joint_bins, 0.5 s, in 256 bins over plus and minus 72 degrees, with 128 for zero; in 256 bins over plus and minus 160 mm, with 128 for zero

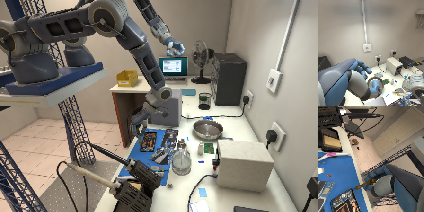R joints 2 77 19 87 144 -65 9, 591 -109 100, -5 -5 -100, -86 -50 7, 2, tips 13 34 103, 20 48 104, 5 48 104, -9 32 49. L joints 28 39 8 112 -90 -44 95, 723 155 388, 0 -71 -71, -100 0 0, 13, tips 15 -21 90, 14 -58 91, 5 -37 62, -9 -34 55. Torso joints 723. Camera 813 -630 516, -21 87 -45, 98 20 -6

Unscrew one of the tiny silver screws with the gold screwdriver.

128 129 128 127 128 128 128 0 128 128 128 128 128 128 128 128 128 128 128 128 128 128 128 128 128 128 128 44 128 128 128 128 128 128 128 128 128 128 128 128 128
